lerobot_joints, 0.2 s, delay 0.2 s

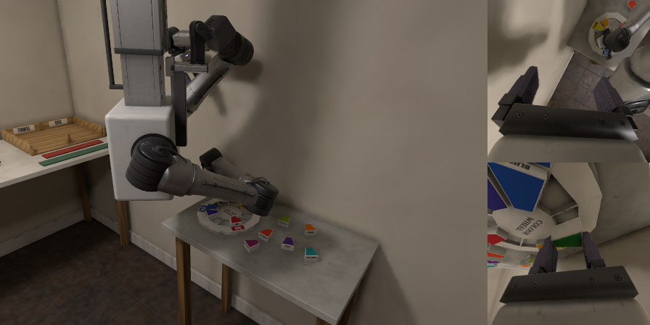R joints 65 -12 -100 109 -135 101 107, 272 178 853, 36 8 -93, -23 97 0, 44. L joints 134 -14 43 137 40 111 -164, 130 374 1297, 50 -4 -87, -39 -90 -18, 94. Torso joints 465. Base. Camera 181 -1030 1534, 12 91 -41, 99 -11 5
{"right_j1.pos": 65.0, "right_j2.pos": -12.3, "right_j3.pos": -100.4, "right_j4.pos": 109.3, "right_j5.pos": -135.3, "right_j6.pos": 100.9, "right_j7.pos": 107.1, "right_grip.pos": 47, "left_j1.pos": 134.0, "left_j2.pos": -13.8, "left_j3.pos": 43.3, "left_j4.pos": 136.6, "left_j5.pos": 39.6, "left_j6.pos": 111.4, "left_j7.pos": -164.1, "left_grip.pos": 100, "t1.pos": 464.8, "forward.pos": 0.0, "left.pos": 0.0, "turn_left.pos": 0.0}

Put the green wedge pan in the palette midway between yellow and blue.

{"right_j1.pos": 64.8, "right_j2.pos": -12.2, "right_j3.pos": -100.6, "right_j4.pos": 109.1, "right_j5.pos": -135.5, "right_j6.pos": 100.5, "right_j7.pos": 106.9, "right_grip.pos": 36, "left_j1.pos": 134.0, "left_j2.pos": -13.8, "left_j3.pos": 43.3, "left_j4.pos": 136.6, "left_j5.pos": 39.5, "left_j6.pos": 111.5, "left_j7.pos": -164.1, "left_grip.pos": 100, "t1.pos": 464.7, "forward.pos": 0.1, "left.pos": -0.1, "turn_left.pos": 0.0}
